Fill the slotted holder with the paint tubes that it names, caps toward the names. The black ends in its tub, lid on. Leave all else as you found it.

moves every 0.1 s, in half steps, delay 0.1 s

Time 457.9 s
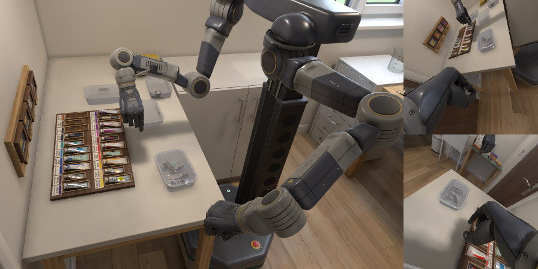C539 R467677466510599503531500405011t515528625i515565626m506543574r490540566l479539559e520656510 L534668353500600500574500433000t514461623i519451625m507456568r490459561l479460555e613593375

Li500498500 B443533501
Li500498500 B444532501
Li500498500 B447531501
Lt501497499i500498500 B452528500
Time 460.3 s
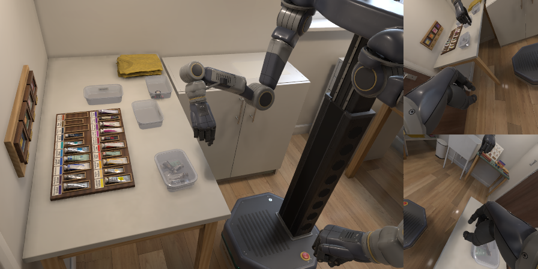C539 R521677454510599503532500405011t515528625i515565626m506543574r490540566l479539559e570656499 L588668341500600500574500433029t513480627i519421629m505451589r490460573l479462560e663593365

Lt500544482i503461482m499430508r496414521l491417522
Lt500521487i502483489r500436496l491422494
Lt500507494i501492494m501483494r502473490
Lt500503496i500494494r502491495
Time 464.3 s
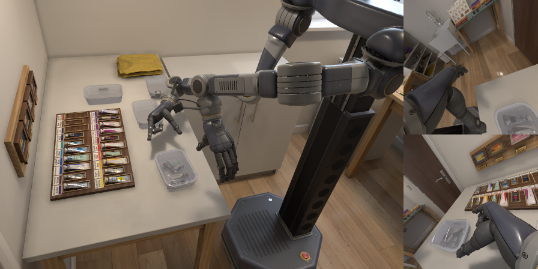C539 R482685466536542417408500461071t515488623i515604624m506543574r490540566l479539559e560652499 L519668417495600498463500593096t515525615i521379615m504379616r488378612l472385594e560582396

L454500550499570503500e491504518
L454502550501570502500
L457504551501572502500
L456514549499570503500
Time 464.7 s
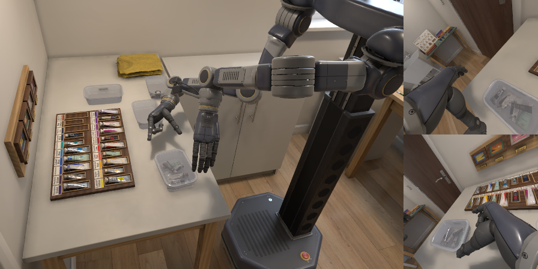C539 R482685466536542417408500461071t515488623i515604624m506543574r490540566l479539559e560652499 L510668427493600501509500600096t515525615i521379615m504379616r488378612l472385594e558582400

L454530550499570503500
L454544550501570502500
L456554549501570502500
L458556548501568502500
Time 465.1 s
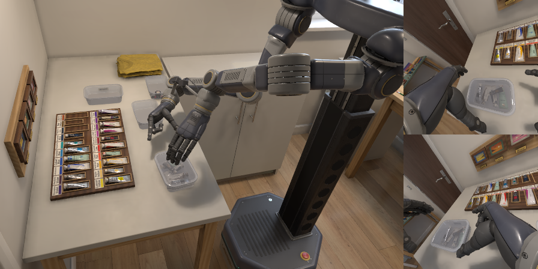C539 R482685466536542417408500461071t515488623i515604624m506543574r490540566l479539559e560652499 L498676440494600505565500576096t515525615i521379615m504379616r488378612l472385594e556586403

R502498499 L460550544503562501500
L469538533503548501500
L482522520502530503500
L493508507502514503500
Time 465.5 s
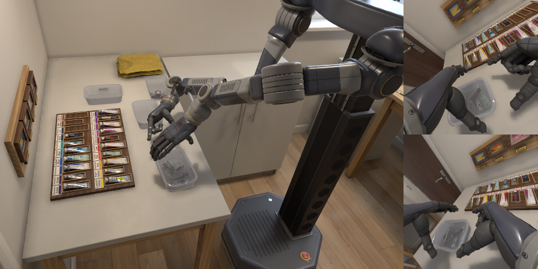C539 R482685466536542417408500461071t515488623i515604624m506543574r490540566l479539559e560652499 L491685448497600507589499545096t515525615i521379615m504379616r488378612l472385594e556590404

hold
L502500499
hold
hold
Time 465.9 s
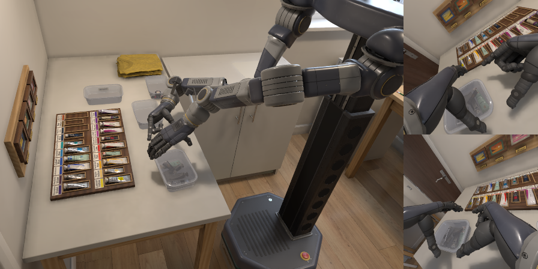C539 R482685466536542417408500461071t515488623i515604624m506543574r490540566l479539559e560652499 L489687449496600508592500539096t515525615i521379615m504379616r488378612l472385594e556591404

hold
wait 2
R503496498 L503498498
hold
L503498498
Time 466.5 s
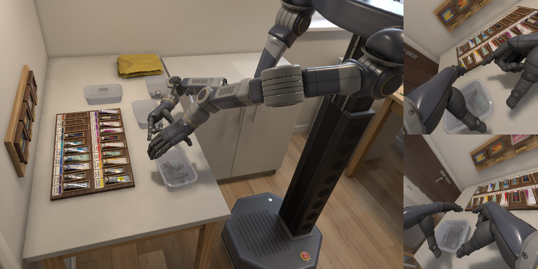C539 R482684466536542417408500461071t515488623i515604624m506543574r490540566l479539559e560652499 L489687449496600508592500540096t515525615i521379615m504379616r488378612l472385594e556591403

hold
hold
L503504498
L507510496
L507526496
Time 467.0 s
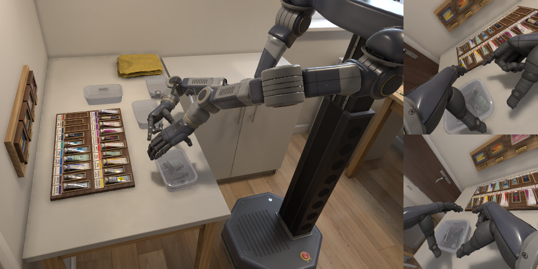C539 R482684466536542417408500461071t515488623i515604624m506543574r490540566l479539559e560652499 L490687448496600508592500540096t515525615i521379615m504379616r488378612l472385594e556591403

L504538499
L501544502e498548508
L503542501e504552499
L503530498e504536499
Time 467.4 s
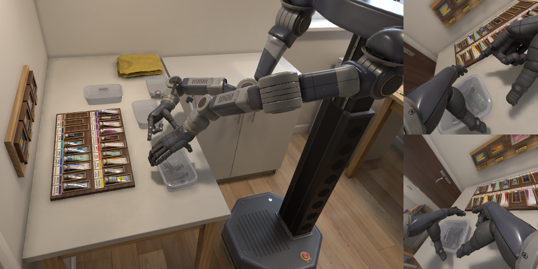C539 R482684466536542417408500461071t515488623i515604624m506543574r490540566l479539559e560652499 L490695448496600508592500540096t515525615i521379615m504379616r488378612l472385594e556598404

L502514499e503520501
L503504501
hold
hold
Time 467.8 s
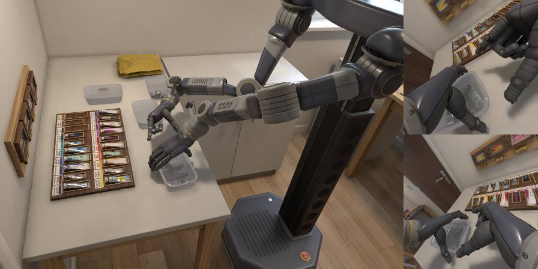C539 R482684466536542417408500461071t515488623i515604624m506543574r490540566l479539559e560652499 L490699448496600508592500540096t515525615i521379615m504379616r488378612l472385594e557603404

Lt500499501i500504503m500504503r500505503l500504503
Lt500489507i500512508m500512508r500513508l500511508
Li500512508m500512508l500511508
L503500501t500493505i500512507m500512506r500511506l499505504
Lt499495501i500504501m500498498r500502501l500499499
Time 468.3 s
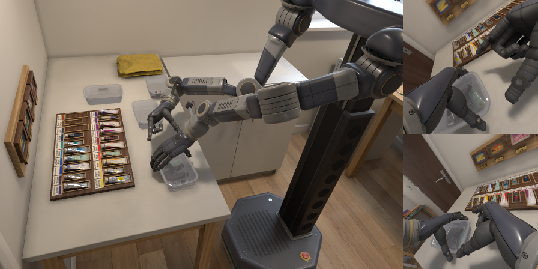C539 R482684466536542417408500461071t515488623i515604624m506543574r490540566l479539559e560652499 L490699448496600508592501540096t516523618i521385620m504388623r488388619l472393600e557602404

Li500505501
Li500505501
L506504501501500497500i499506502l499500500
Lt500496501i499507502
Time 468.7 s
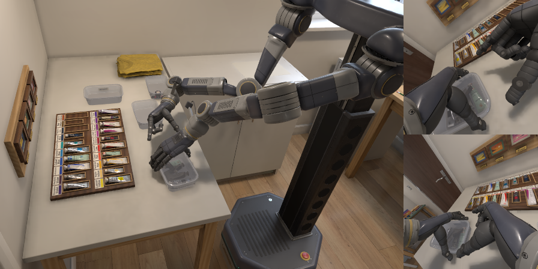C539 R482684466536542417408500461071t515488623i515604624m506543574r490540566l479539559e560652499 L490699448495600508592501540096t515522618i521384620m504386621r488390620l472392600e557602404

Lt500495502i499507502m500501500l500501501
R503500498 Lt500495502i500508502
R508502490500498500500 L506500501504500499500t500494502i500509502
R513508479 L506496498508500502500t500493502i500509502m500501500
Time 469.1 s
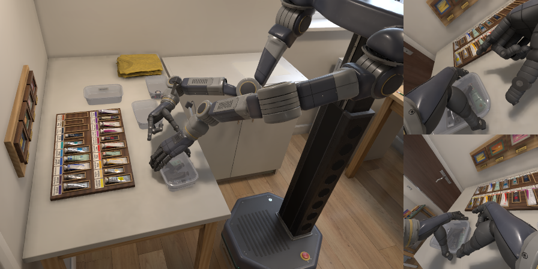C539 R482685465536542417408500461071t515488623i515604624m506543574r490540566l479539559e560652499 L490699448496600508592501540096t515520618i521386620m504387621r488390620l472392600e557602403

R518522469500498500500 L506486494512500504500t499490504i499510504m500506503r500502501l500504502
R520534465500496500500 L504480492516500506500t499489504r500503501l500505503
R514538478 L504480492517500508500t499488503i500510504l500504502
R509536492 L506484494514500507500t499486504i500511504m500502501r500503501l500502501
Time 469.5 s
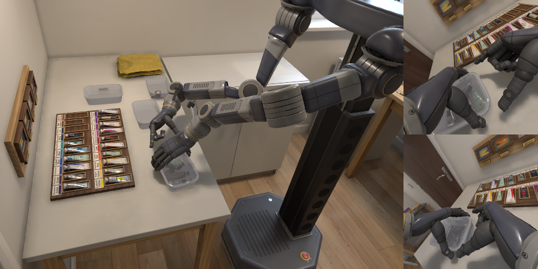C539 R485690459538542418409500458071t515488623i515604624m506543574r490540566l479539559e562653498 L490696447492598518592500540096t516518620i521388621m504392623r488391620l472393600e560602396

R509528489 L505490497509500503500t497486503i500513504m500502500
R512518478 Li500514505m500504500r501504501l500503502
R514510474 L503496501t496486503i500515505
R515504473
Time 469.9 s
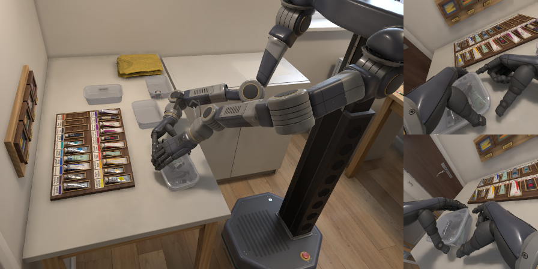C539 R487696456538542418409500458071t515488623i515604624m506543574r490540566l479539559e563653499 L491694446490597523592500540096t517516621i521387620m504392623r487390620l472392600e561602393

R515502473 Lt495485503i500517506m500504501r501505502
R514504474 Lt495483503m500505501
R510502483
Lt496481503i501518505m501505501r501507502l501504502
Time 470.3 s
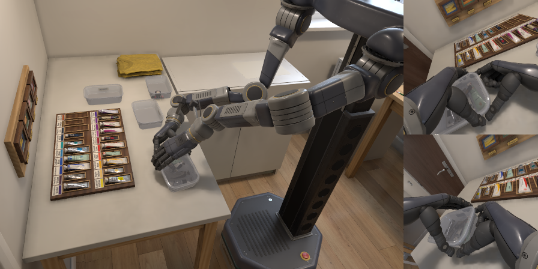C539 R489697450537542417409500459072t515488623i515606623m506543574r490540566l479539559e566654497 L491694446490597523592500540096t515516620i520386620m503392623r487390620l471392600e561601393

R508500497 L501498504
Lt496479504i501519506m501506501l501505503
Rt500504501
Lt496477504i501519506m501507501r501507502
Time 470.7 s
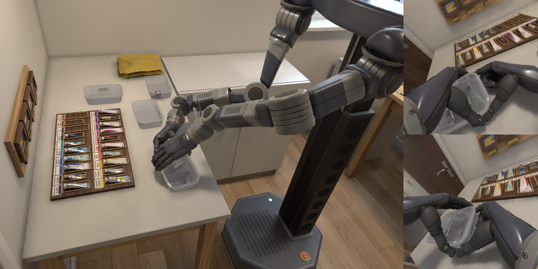C539 R489697450537542417409500459072t515488623i514606623m506543574r490540566l479539559e567654497 L491694446490597523592500540096t515516620i520387620m504393623r487390620l471392600e561601393

hold
Rt500510503i501491503m500500499r500500499l500500499 Lt496474504i501521506r501508502
hold
Rt500509502m500500498r500500498l500501498 Lt496473504i501522506m501508501l501506503
Lt496472503
Lt496471503i501523506
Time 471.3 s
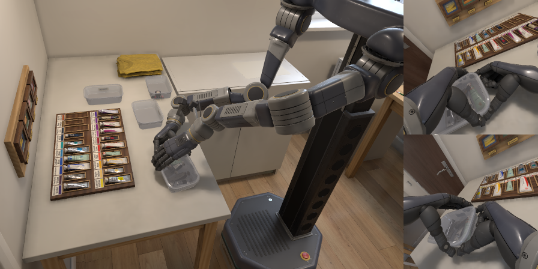C539 R489697450537542417409500459068t514492624i515606624m506543572r490540564l478540557e567654497 L491694446490597523592500540096t515516621i521387620m504393623r487390620l472393600e561601393

Lt496470503m500509501
R506498498 Lt496470503i501525506m500510501r501509503l500507504
R506498501 Lt496469503i501526507m501511502r501510503
R504498502 L499498503501500502500
hold
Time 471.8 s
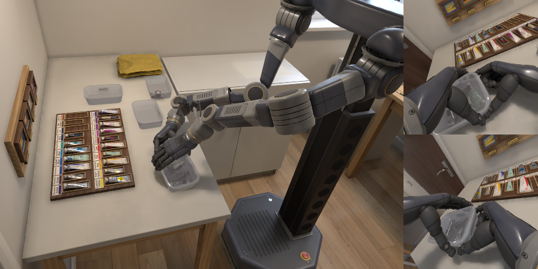C539 R489697450537542417409500459067t514493624i515605624m506543572r490540564l479540557e566654497 L491694446490597523592500540096t516516621i521387620m504392623r487390620l471392600e561601393

Rt502506502i500492503m500500499
hold
Lt494469503r501511503
Rt502508502i500491503r500501499
